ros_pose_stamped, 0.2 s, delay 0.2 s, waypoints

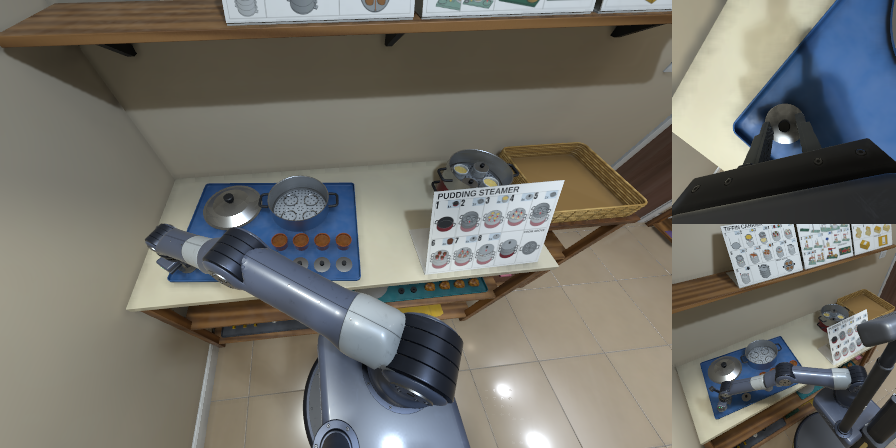R 454 622 810, 18 23 -95, 80 -60 0, 34. Base. Head -6 54. Camera 13 149 1592, 58 -6 -81, -10 -99 0
pose: {position: {x: 0.4536, y: 0.6216, z: 0.8097}, orientation: {x: -0.886, y: -0.440, z: -0.135, w: 0.066}}
gripper: {position: 0.0343}
base: {forward: 0.0000, left: 0.0000, turn_left: 0.000}
head: {pan: -0.101, tilt: 0.949}

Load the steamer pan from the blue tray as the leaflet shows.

pose: {position: {x: 0.4528, y: 0.6211, z: 0.8089}, orientation: {x: -0.886, y: -0.439, z: -0.133, w: 0.069}}
gripper: {position: 0.0003}
base: {forward: 0.0000, left: 0.0009, turn_left: 0.000}
head: {pan: -0.100, tilt: 0.949}
